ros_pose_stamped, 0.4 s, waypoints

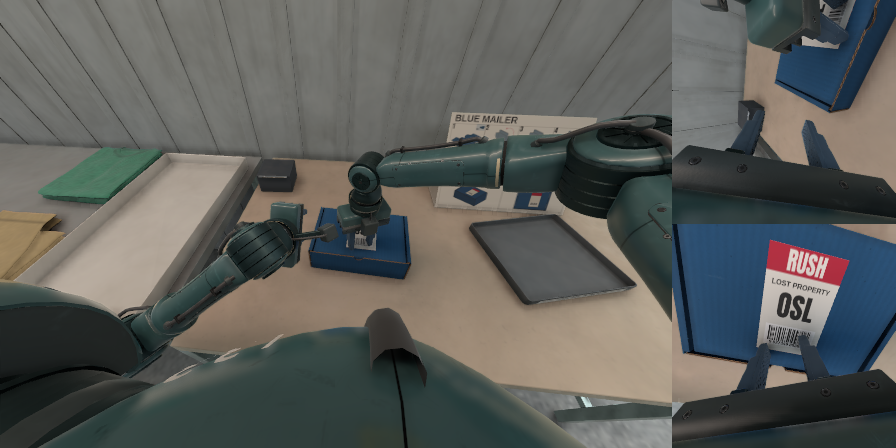R 467 23 88, -1 -1 -100, 47 -88 0, 39. L 426 159 168, 79 4 -61, -61 -2 -79, 50. Base. Head 11 47. Camera 107 15 538, 67 13 -73, 19 -98 0
right_pose: {position: {x: 0.4670, y: 0.0229, z: 0.0882}, orientation: {x: 0.970, y: 0.242, z: -0.005, w: 0.002}}
right_gripper: {position: 0.0386}
left_pose: {position: {x: 0.4256, y: 0.1586, z: 0.1682}, orientation: {x: -0.648, y: 0.622, z: -0.303, w: 0.320}}
left_gripper: {position: 0.0505}
base: {forward: 0.0000, left: 0.0000, turn_left: 0.000}
head: {pan: 0.193, tilt: 0.821}

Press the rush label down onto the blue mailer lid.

right_pose: {position: {x: 0.4702, y: -0.0160, z: 0.1419}, orientation: {x: 0.970, y: 0.241, z: -0.006, w: 0.001}}
right_gripper: {position: 0.0605}
left_pose: {position: {x: 0.4259, y: 0.1586, z: 0.1680}, orientation: {x: -0.648, y: 0.622, z: -0.302, w: 0.320}}
base: {forward: 0.0000, left: 0.0001, turn_left: 0.000}
head: {pan: 0.191, tilt: 0.822}
